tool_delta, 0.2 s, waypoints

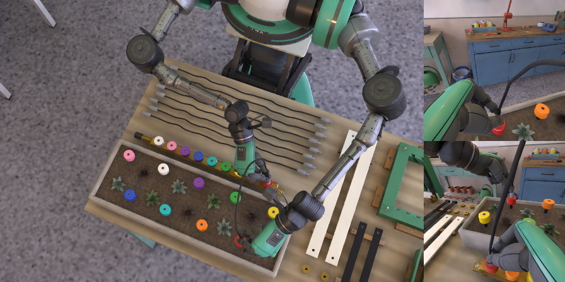R 71 1320 392, 58 78 -25, -39 -1 -92, 0, tips 15 41 126, 16 53 126, 6 44 67, -10 41 59, -22 40 54. L -6 1266 205, -58 80 18, 39 8 92, 0, tips 16 -38 125, 17 -53 126, 6 -44 69, -10 -41 61, -22 -40 55. Base. Camera 1413, -6 93 36, 100 7 0

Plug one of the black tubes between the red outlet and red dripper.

R485502516501498501500t501516495i503486495m500501499r500500499l500500499 L485501518497500498500t500487497i501510497m500500499r500500499l500500500 B500500500
